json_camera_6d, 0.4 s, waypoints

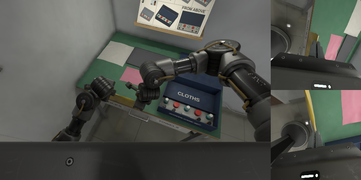R 16 67 696, -17 30 94, 37 -87 34, 2. L -148 12 728, -6 11 99, 35 -93 12, 2. Base. Head 0 60. Camera 783, 0 -50 -87
{"right": {"position": [0.016, 0.067, 0.696], "rotation": [-0.914, -0.404, -0.041, 0.367, -0.865, 0.341], "gripper": 0.002}, "left": {"position": [-0.148, 0.012, 0.728], "rotation": [-0.936, -0.353, -0.017, 0.348, -0.929, 0.123], "gripper": 0.002}, "base": [0.000, 0.000, 0.000], "head": [0.001, 1.046]}

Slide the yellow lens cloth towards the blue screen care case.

{"right": {"position": [0.016, 0.067, 0.696], "rotation": [-0.914, -0.404, -0.041, 0.367, -0.865, 0.341], "gripper": 0.006}, "left": {"position": [-0.148, 0.012, 0.728], "rotation": [-0.936, -0.353, -0.017, 0.348, -0.929, 0.123], "gripper": 0.005}, "base": [0.000, 0.000, 0.000], "head": [0.003, 1.046]}
